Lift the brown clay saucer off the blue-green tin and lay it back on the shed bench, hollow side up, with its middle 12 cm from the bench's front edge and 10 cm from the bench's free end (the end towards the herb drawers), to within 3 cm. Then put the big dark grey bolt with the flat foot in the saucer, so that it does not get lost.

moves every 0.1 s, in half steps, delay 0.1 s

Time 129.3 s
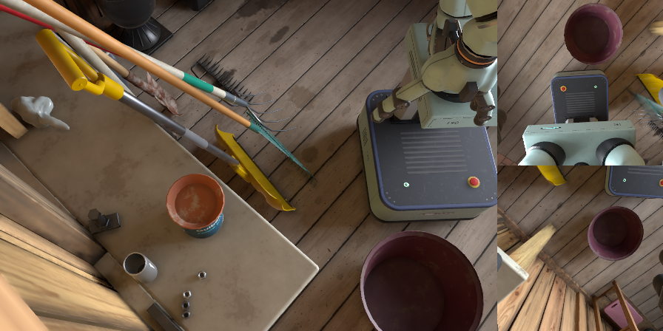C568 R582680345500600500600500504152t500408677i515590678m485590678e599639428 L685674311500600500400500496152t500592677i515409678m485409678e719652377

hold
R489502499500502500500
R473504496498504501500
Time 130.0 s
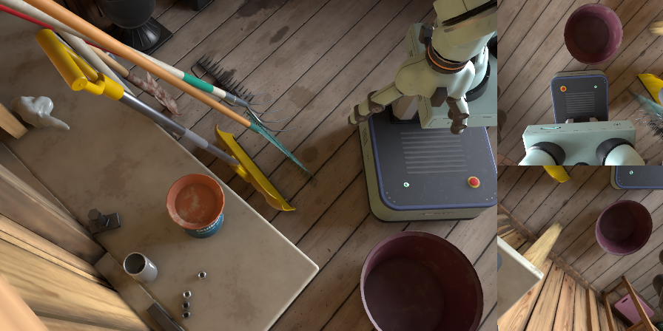C568 R569683343499600497600501497152t500408677i515590678m485590678e598639426 L685674311500600500400500496152t500592677i515409678m485409678e719652377

R393520480489526506500
R393520481487526506500
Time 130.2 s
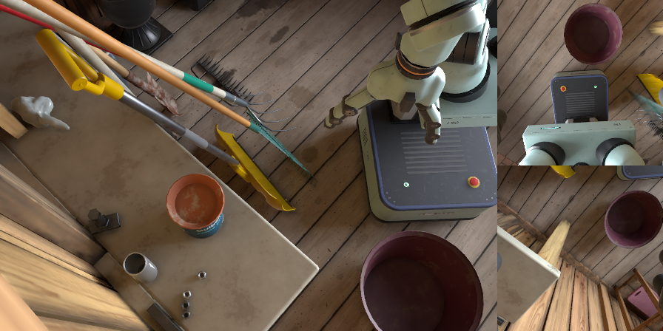C568 R558685340497600494599502488152t500408677i515590678m485590678e596640423 L684674311500600500400500496152t500592677i515409678m485409678e719652377

R391520482485528507500
R391520482485530507500
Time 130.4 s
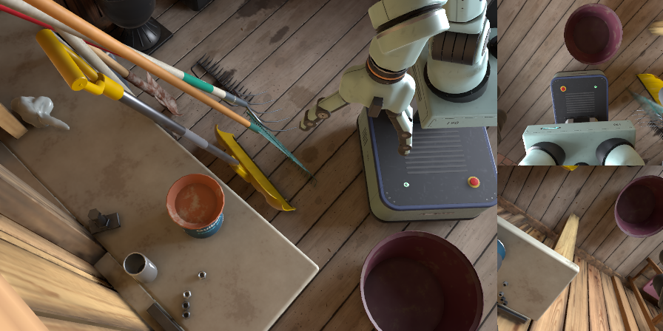C568 R546687338495599490598503478152t500408677i515590678m485590678e594641420 L684674311500600500400500496152t500592677i515409678m485409678e719652377

R393520480485532507500
R393524480485532507500
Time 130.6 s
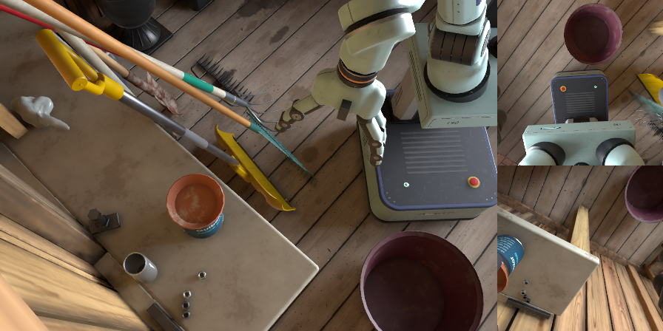C568 R535689336492599486594503467152t500408677i515590678m485590678e592642416 L684674311500600500400500496152t500592677i515409678m485409678e719652377

R393526480486530509500
R395528481486530509500
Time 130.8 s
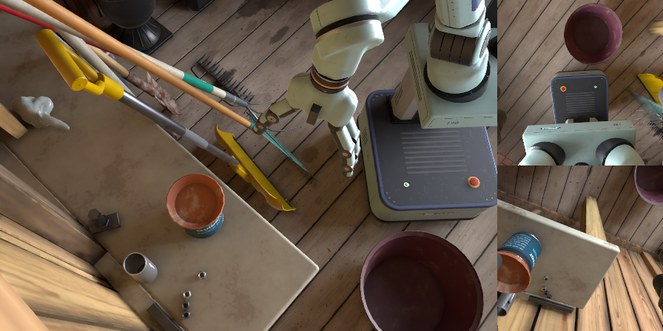C568 R526691334489598483591503459152t500408677i515590678m485590678e589644412 L684674311500600500400500496152t500592677i515409678m485409678e719652377

R395530481485530507500
R397534480487528506500
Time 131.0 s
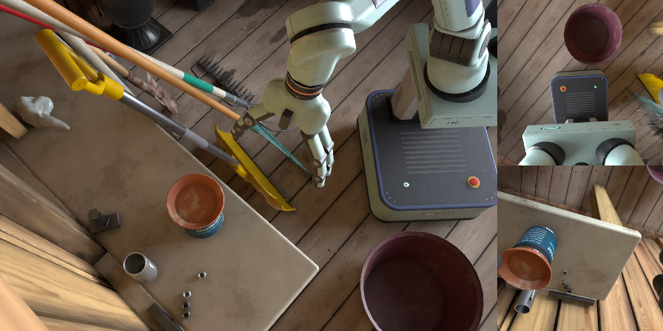C568 R512695331484597480585503447152t500408677i515590678m485590678e585646408 L684674311500600500400500496152t500592677i515409678m485409678e719652377

R397540480489524506500
R401544479489522506500
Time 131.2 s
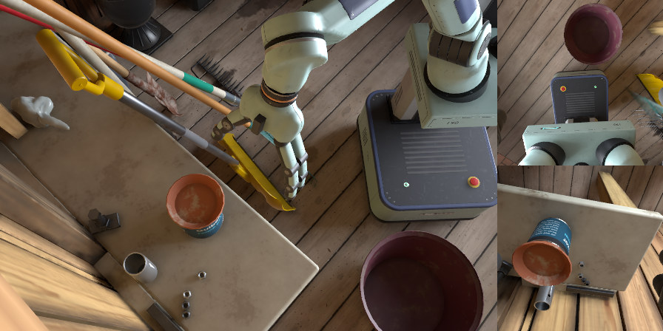C568 R501699329481596478579502439152t500408677i515590678m485590678e581649403 L684674311500600500400500496152t500592677i515409678m485409678e719652377

R410546482491518505500
R426548486493512504500
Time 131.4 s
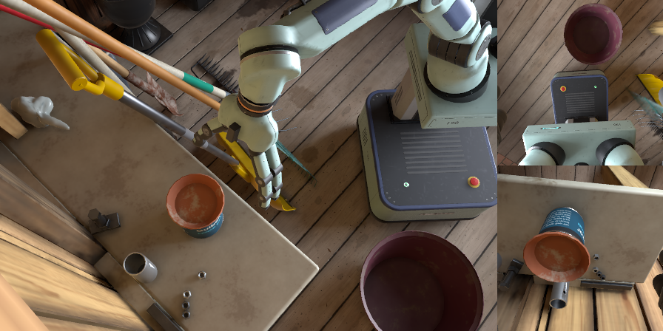C568 R490704327478594476574500433152t500408677i515590678m485590678e576654398 L684674311500600500400500496152t500592677i515409678m485409678e719652377

R446542488495508504500
R464532493
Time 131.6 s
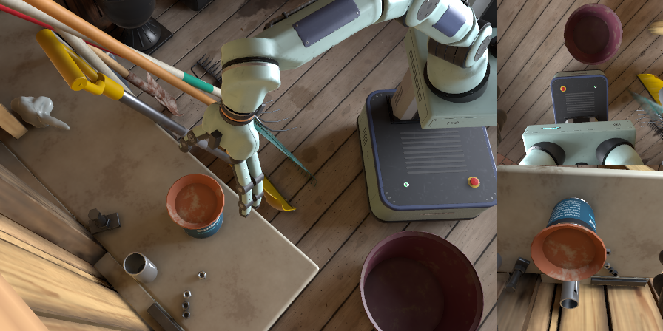C568 R485708326476594475572500430152t500408677i515590678m485590678e572659395 L684674311500600500400500496152t500592677i515409678m485409678e719652377

R480518496499500503500
hold
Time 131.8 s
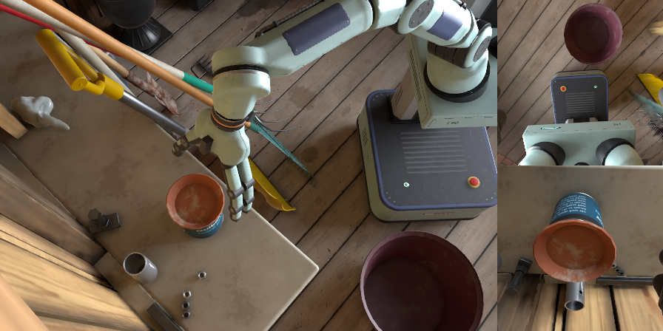C568 R480712325475594475571500429152t500408677i515590678m485590678e569662393 L684674311500600500400500496152t500592677i515409678m485409678e719652377

hold
hold
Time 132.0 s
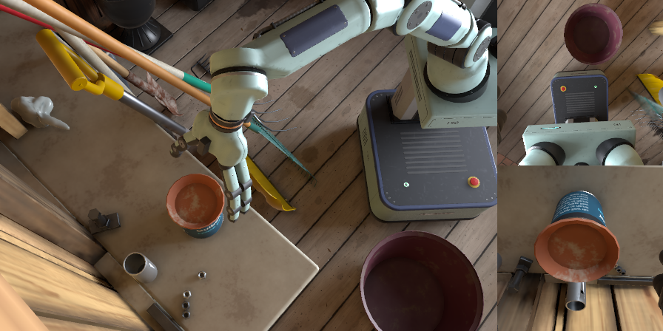C568 R479712325475593475571500430152t500408677i515590678m485590678e569662393 L684674311500600500400500496152t500592677i515409678m485409678e719652377

hold
hold
R489506493t500502500i500498500m500498500
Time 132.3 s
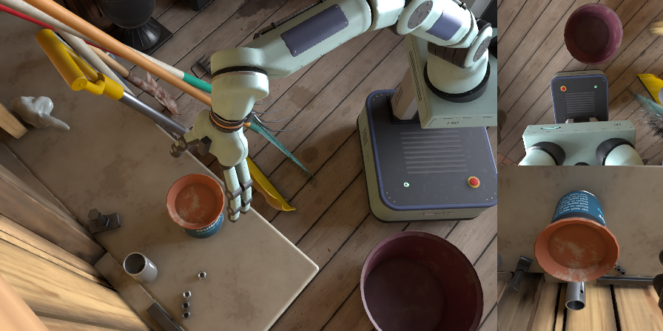C568 R479712325475593475571500430152t500408677i515590678m485590678e569662393 L684674311500600500400500496152t500592677i515409678m485409678e719652377

R479514486t500505500i500495500m500495500
R471532480t500508500i500492500m500492500
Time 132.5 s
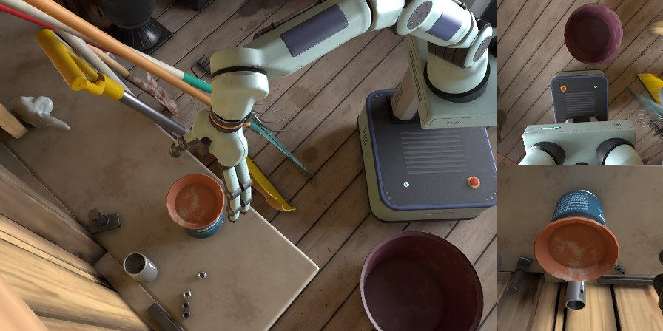C568 R479712325475593474571500430152t500409677i515590678m485590678e568663392 L685674311500600500400500496152t500592677i515409678m485409678e719652377

R471546480501500497500t500504500i500496500m500496500
R479550486t500503500i500496500m500496500
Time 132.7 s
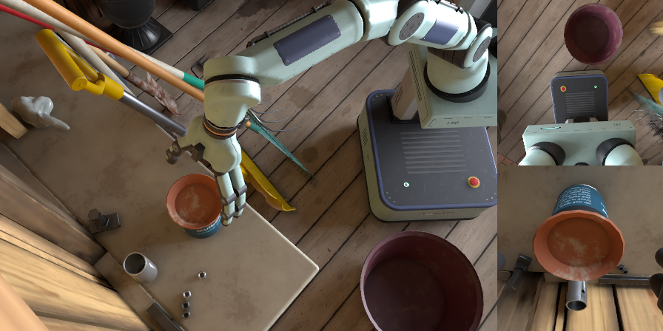C568 R476715322475593475571500430149t500413677i515585679m485585679e565667389 L684674311500600500400500496152t500592677i515409678m485409678e719652377

R487546492t500502500i500497500m500497500
R495534497t500503500
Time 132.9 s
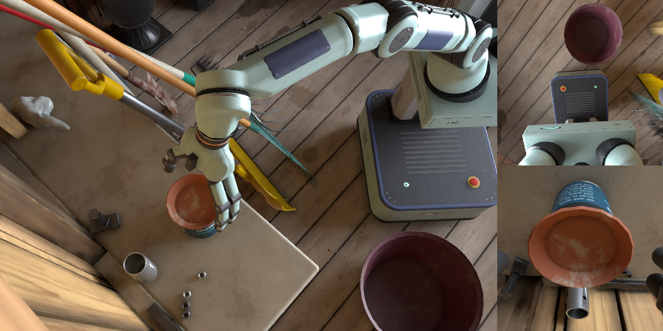C568 R473721321476594475571499430145t500415677i515583679m485583679e562672387 L684674311500600500400500496152t500592677i515409678m485409678e719652377

R499522498500502500500t500504502i500497501m500497501
R499512498t500499499i500500499m500500499
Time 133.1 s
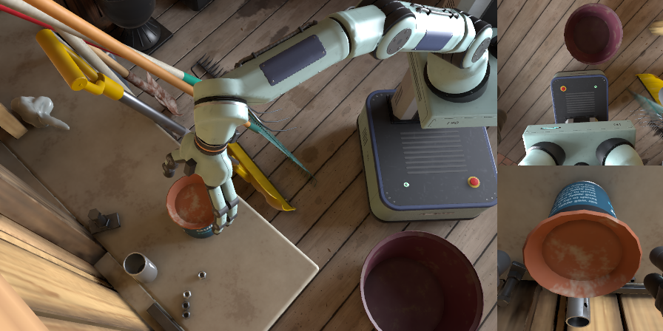C568 R472725320476594475571500430140t500417677i515580679m485580679e562672387 L684674311500600500400500496152t500592677i515409678m485409678e719652377

Rt500501500i500499500m500499500
Rt500507501i500495501m500495501
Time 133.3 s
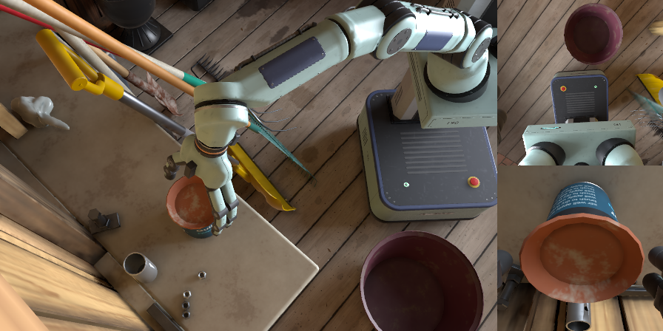C568 R472727320476594476570500429138t500419678i515579679m485579679e562672387 L684674311500600500400500496152t500592677i515409678m485409678e719652377

Rt500501500i500499500m500499500
Rt500498499i500502499m500502499
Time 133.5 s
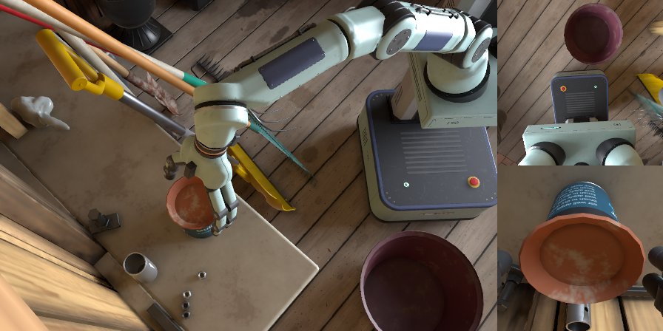C568 R472727320476594476570500429136t500420678i515578679m485578679e562672387 L684674311500600500400500496152t500592677i515409678m485409678e719652377

hold
Rt500502499i500499499m500499499
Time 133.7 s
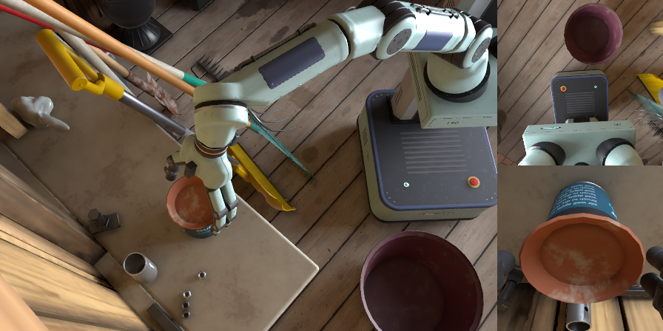C568 R472727320476594476570500429135t500420677i515577679m485577679e562672387 L684674311500600500400500496152t500592677i515409678m485409678e719652377

Rt500507500i500494500m500494500
Rt500510500i500490500m500490500
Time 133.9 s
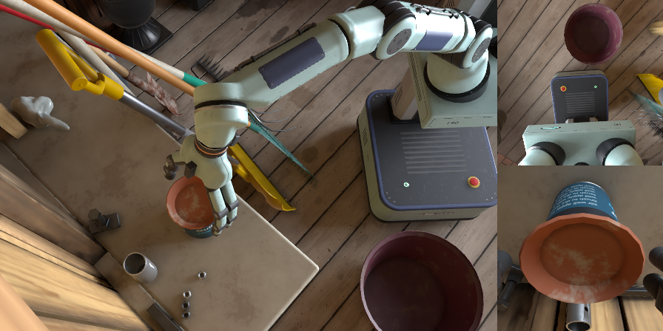C568 R472727320476594476570500429137t500419677i515579678m485579678e562672387 L684674311500600500400500496152t500592677i515409678m485409678e719652377

Rt500510500i500489500m500489500
Rt500508500i500489500m500489500
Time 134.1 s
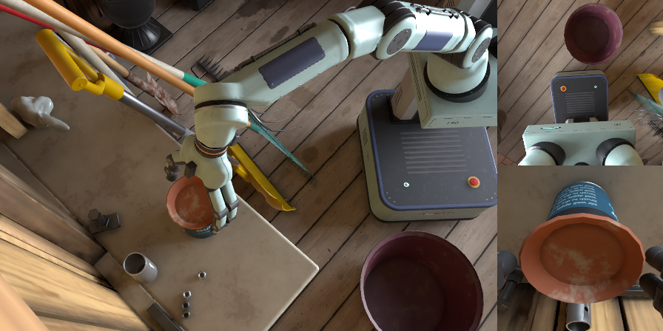C568 R472727320476594476570500429126t500425677i515573678m485573678e562672387 L684674311500600500400500496152t500592677i515409678m485409678e719652377

Rt500505500i500495500m500495500
Rt500493500i500495500m500500501
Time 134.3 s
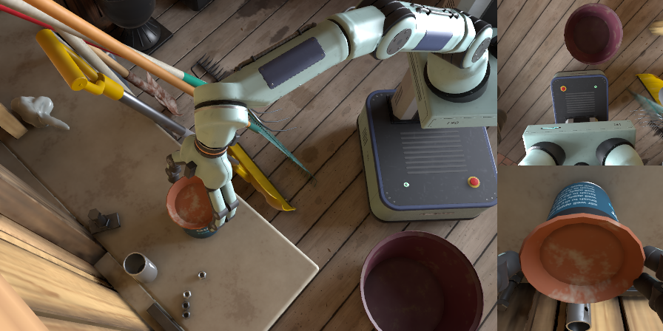C568 R472727320476594476570500429114t500430677i515566678m485568678e562672387 L684674311500600500400500496152t500592677i515409678m485409678e719652377

Rt500497501i500498501m500497501
Rt500504501i500494501m500492501
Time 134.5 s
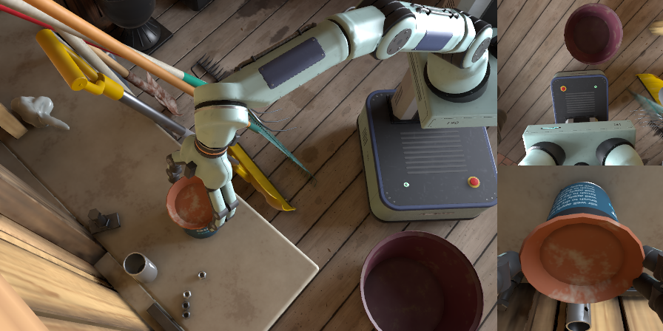C568 R472727320476594476570500429114t500430677i515564678m485568678e562672387 L684674311500600500400500496152t500592677i515409678m485409678e719652377

Rt500512501i500492500m500489500
Rt500511501i500492500m500490500
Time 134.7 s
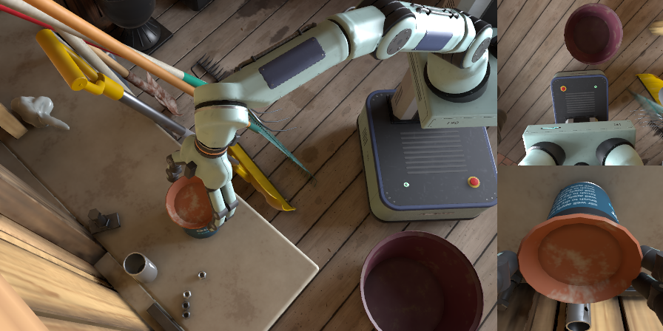C568 R472727320476594476570500429114t500428677i515562679m485565679e562672387 L684674311500600500400500496152t500592677i515409678m485409678e719652377

Rt500514501i500490500m500487500
R502490499t500514500i500490500m500487500
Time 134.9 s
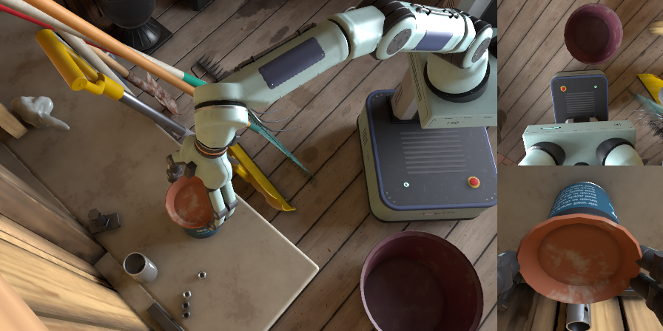C568 R472727320476594476570500429110t500430677i515560678m485564678e562672387 L684674311500600500400500496152t500592677i515409678m485409678e719652377

R504474499m500487500
R514460485
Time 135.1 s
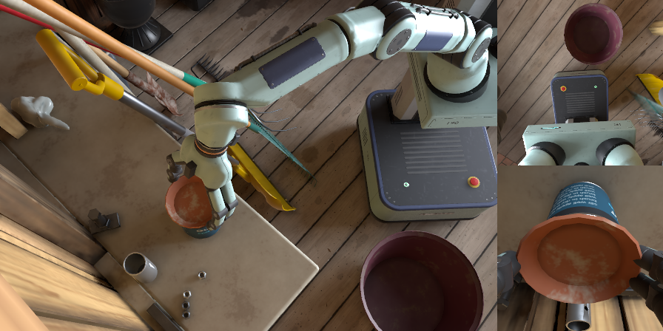C568 R472726320476594476570500429109t500430677i515560678m485564678e562672386 L684674311500600500400500496152t500592677i515409678m485409678e719652377

R534456462
R554468439
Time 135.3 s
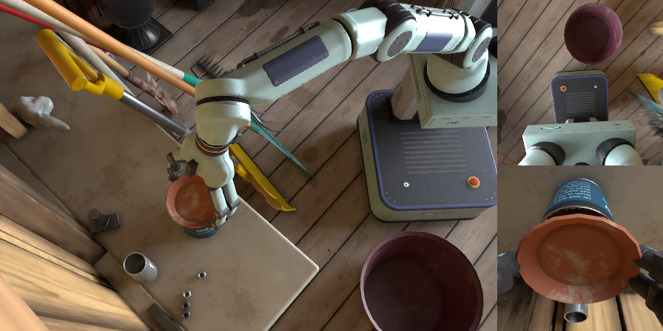C568 R474721318476594475570499429109t500430676i515559678m485564678e562673386 L684674311500600500400500496152t500592677i515409678m485409678e719652377

R566486422
R570500417
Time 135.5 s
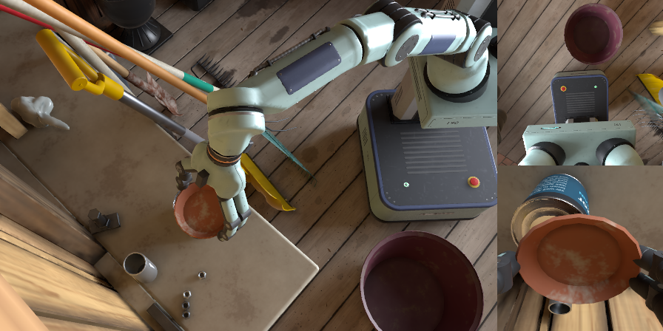C568 R480718311476594476570500429109t500430676i515559678m485564678e565672382 L684674311500600500400500496152t500592677i515409678m485409678e719652377

R572506416
R571518419
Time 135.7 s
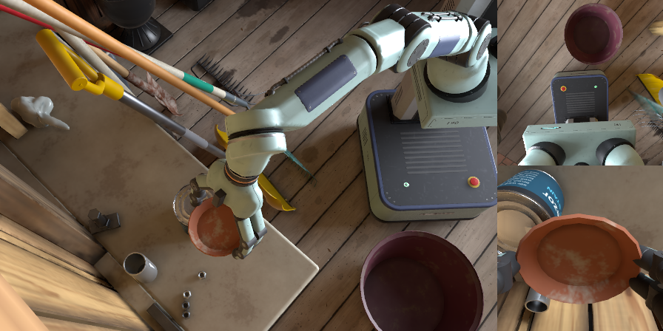C568 R488719302476594476570500429109t500430676i515559678m485564678e568672379 L684674311500600500400500496152t500592677i515409678m485409678e719652377

R566534424
R555560436
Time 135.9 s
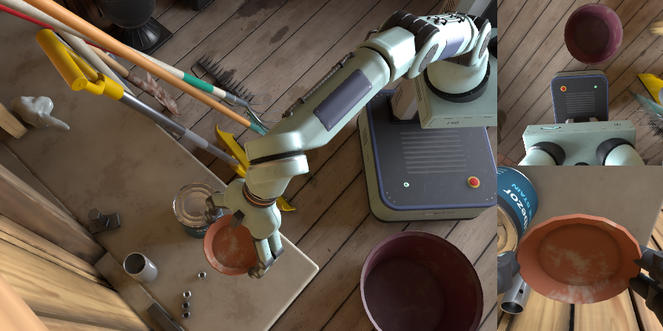C568 R496721293476594476570500429109t500430676i515559678m485564678e571671375 L685674311500600500400500496152t500592677i515409678m485409678e719652377

R539582456
R522590476
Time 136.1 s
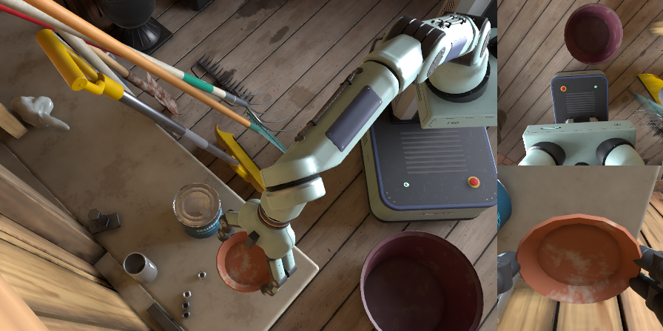C568 R500726288476594476570500429109t500430676i515559678m485564678e574671372 L685674311500600500400500496152t500592677i515409678m485409678e719652377

R508584491
R502568499
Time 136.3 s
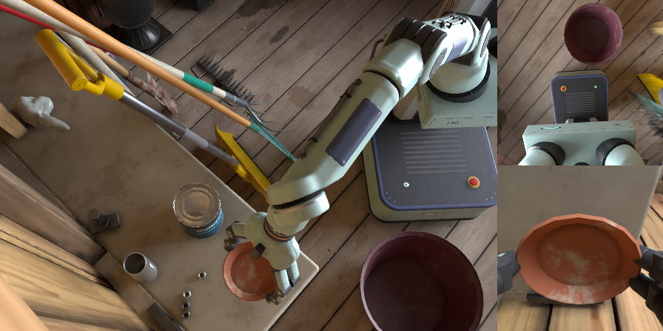C568 R503738285476594476570500429109t500430676i515559678m485564678e575671371 L684674311500600500400500496152t500592677i515409678m485409678e719652377

R501550502
R501528502
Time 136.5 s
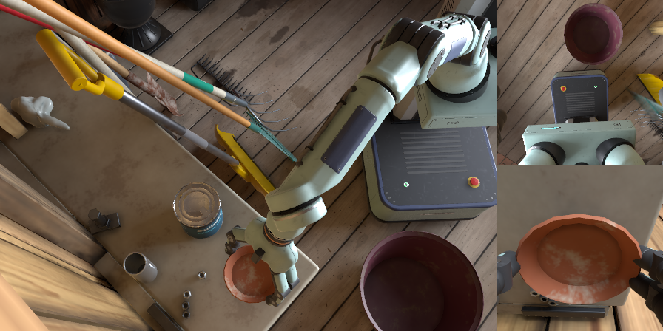C568 R503745285476594476570500429109t500430676i515559678m485564678e574672371 L684674311500600500400500496152t500592677i515409678m485409678e719652377

hold
hold
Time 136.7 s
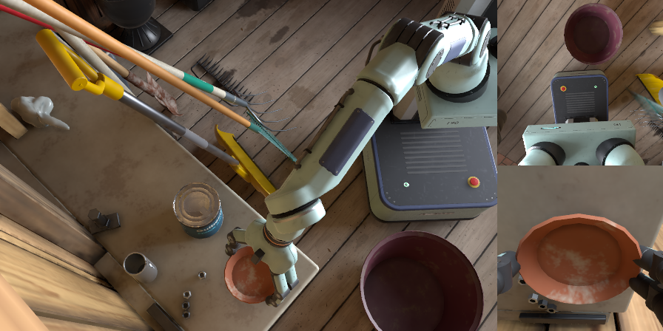C568 R503748285476594476570500429109t500430676i515559678m485564678e574672372 L684674311500600500400500496152t500592677i515409678m485409678e719652377

hold
hold
R500510500
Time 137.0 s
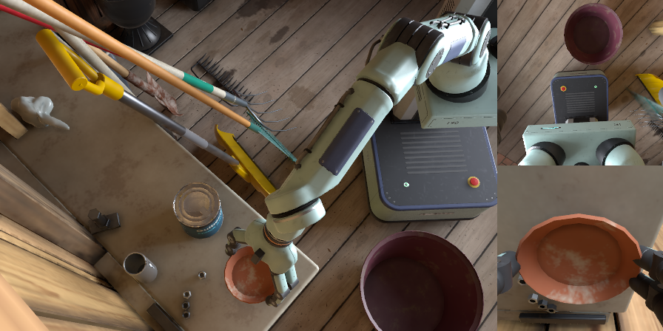C568 R503748285476594476570500429109t500430676i515559678m485564678e574672372 L684674311500600500400500496152t500592677i515409678m485409678e719652377

R502520499
R504528499
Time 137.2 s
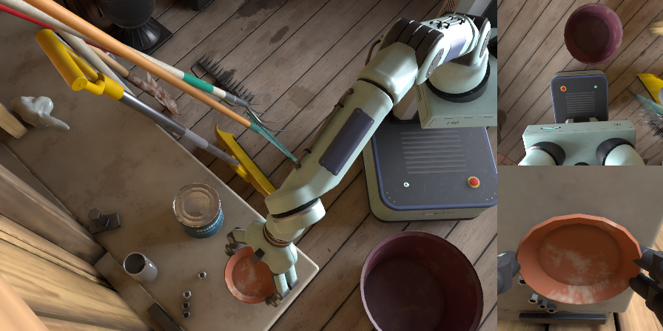C568 R503749285476594475570500429109t500430676i515559678m485564678e573672372 L684674311500600500400500496152t500592677i515409678m485409678e719652377

R501526497
R502520499
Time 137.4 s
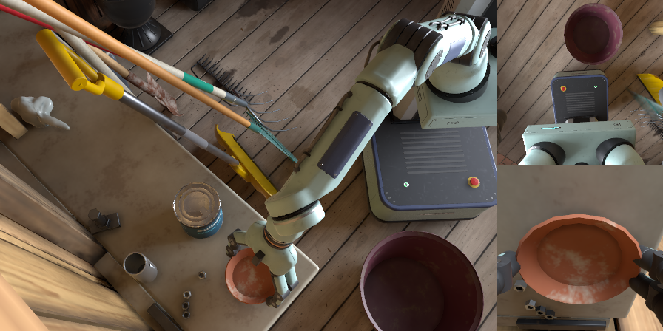C568 R503752285476594476570500429109t500430676i515559678m485564678e573673371 L684674311500600500400500496152t500592677i515409678m485409678e719652377

R500514500
R500506500
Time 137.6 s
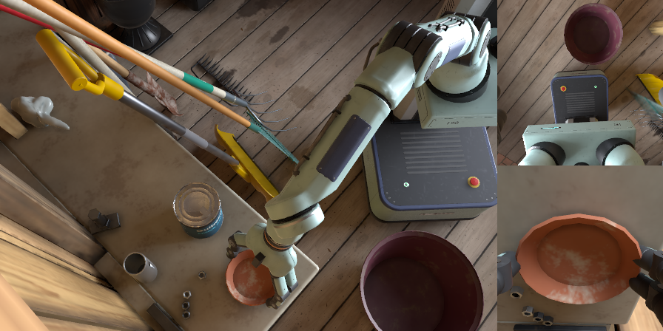C568 R503754284476594476570500429109t500430676i515559678m485564678e573673371 L684674311500600500400500496152t500592677i515409678m485409678e719652377

hold
hold
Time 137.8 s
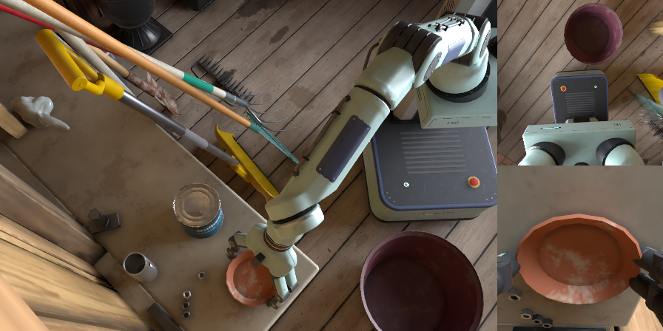C568 R503755284476594475570499429109t500430676i515559678m485564678e573673371 L685674311500600500400500496152t500592677i515409678m485409678e719652377

Rt500511501i500493500m500490500
R500502500t500504500i500498500m500497500
Rt500499500i500501500m500501500
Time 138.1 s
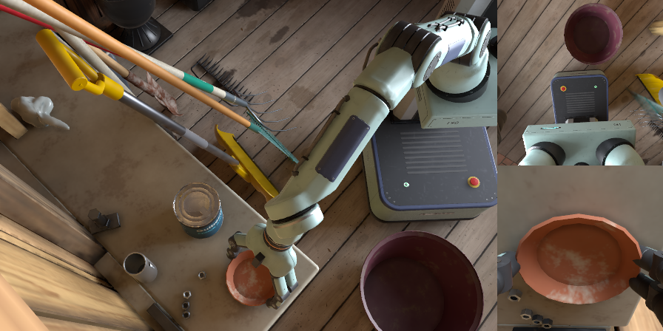C568 R503755284476594475570499429109t500430676i515559678m485564678e573673371 L684674311500600500400500496152t500592677i515409678m485409678e719652377

R500502500
Ri500501500m500501500
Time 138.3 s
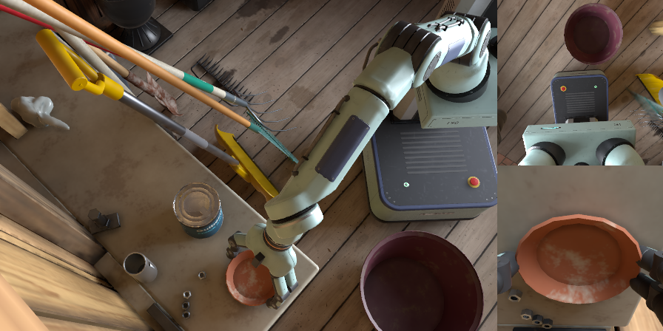C568 R503755284476594475570499429111t500428676i515560678m485565678e573673371 L684674311500600500400500496152t500592677i515409678m485409678e719652377

Rt500499500i500502500m500501500
Rt500498500i500504500m500503500
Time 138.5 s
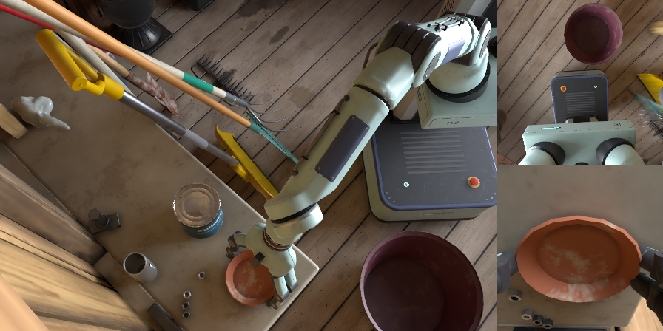C568 R503755284476594475570499429113t500427676i515560678m485565678e573673371 L684674311500600500400500496152t500592677i515409678m485409678e719652377

Rt500495500i500511500m500507500
Rt500494500i500518500m500509500
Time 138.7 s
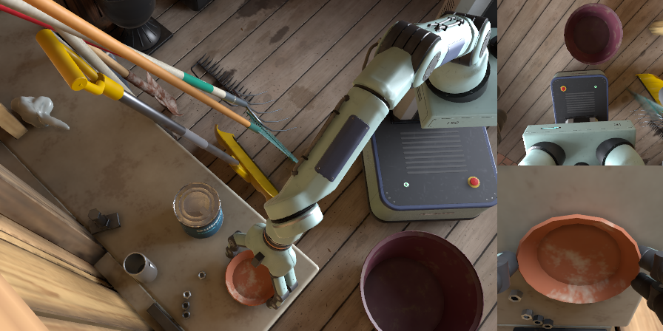C568 R503755284476594475570499429114t500427676i515561678m485566678e573673371 L684674311500600500400500496152t500592677i515409678m485409678e719652377

Rt500492500i500520499m500511500
Rt500495500i500519498
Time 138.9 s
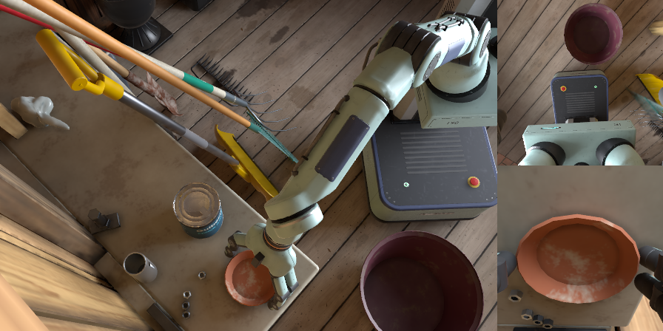C568 R503755284476594475570499429125t500423676i515569678m485571678e573673371 L684674311500600500400500496152t500592677i515409678m485409678e719652377

Rt500498500i500513498
Rt500501500i500500501
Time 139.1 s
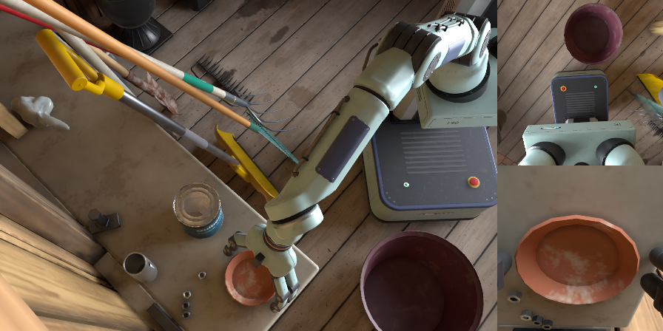C568 R503755284476594475570499429139t500418676i515582677m485578678e573673371 L684674311500600500400500496152t500592677i515409678m485409678e719652377

Ri500493501
hold
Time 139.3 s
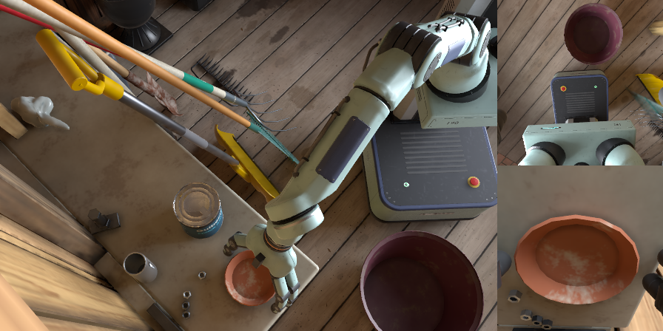C568 R503755284476594475570499429142t500418676i515588676m485579678e573673371 L684674311500600500400500496152t500592677i515409678m485409678e719652377

hold
R497468503t500504501i500498501m500497500
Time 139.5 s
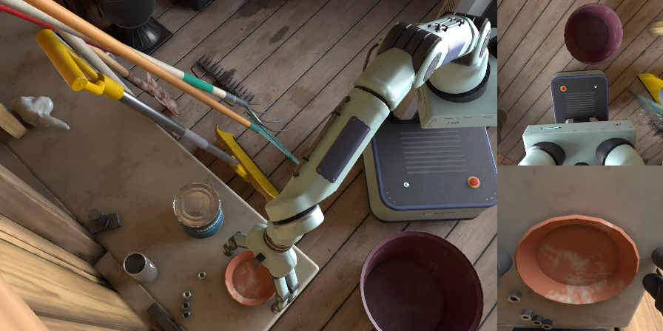C568 R503755284476594476570500429139t500419676i515582678m485579678e573673371 L684674311500600500400500496152t500592677i515409678m485409678e719652377

R494436506t500507501i500495501m500493500
R494408508499500503500t500510500i500492500m500490500
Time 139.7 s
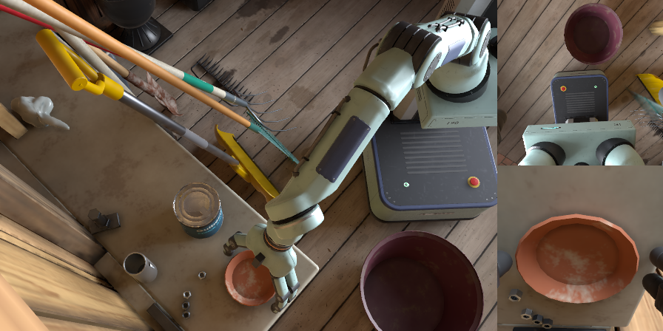C568 R503753284476594476570500429137t500420676i515580678m485578678e573673371 L684674311500600500400500496152t500592677i515409678m485409678e719652377

R494398506497502505500t500509500i500489500m500489500
R480398510495506510500t500507500i500489500m500489500
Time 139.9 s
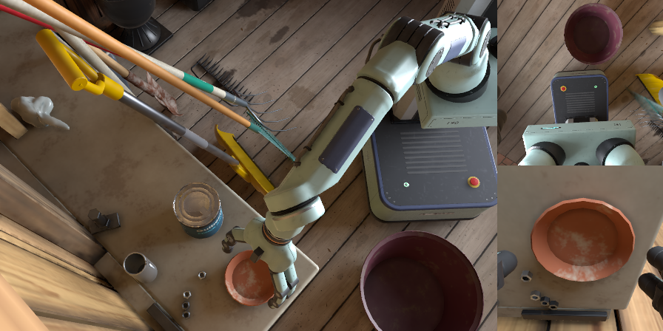C568 R502744285475594475570500429126t500426677i515575678m485572678e574671372 L684674311500600500400500496152t500592677i515409678m485409678e719652377

R464406520492508513500t500505500i500489500m500489500
R441426533488510516500t500505500i500489500m500489500
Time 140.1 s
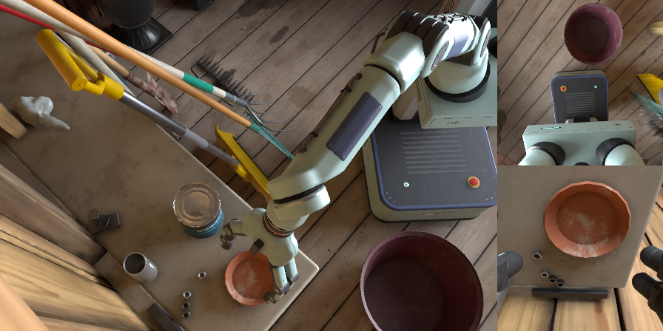C568 R501735286473593474570500428116t500430677i515570678m485567678e575668374 L684674311500600500400500496152t500592677i515409678m485409678e719652377

R423446541486510517500t500506500i500489500m500489500
R412470547487512519500t500507500i500489500m500489500
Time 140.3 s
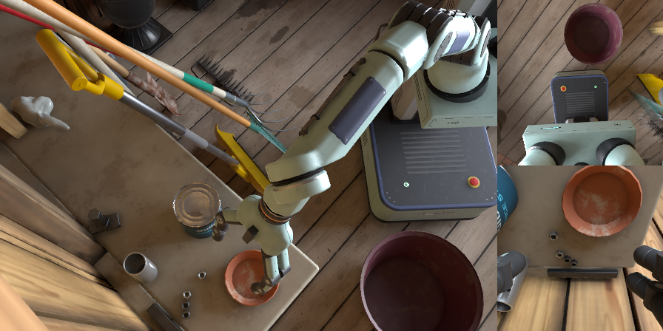C568 R496726288467590472567501426107t500433677i515563678m485561678e576666377 L685674311500600500400500496152t500592677i515409678m485409678e719652377

R408486548486512521500t500508500i500488500m500488500
R407496551484512522500t500509500i500488500m500488500
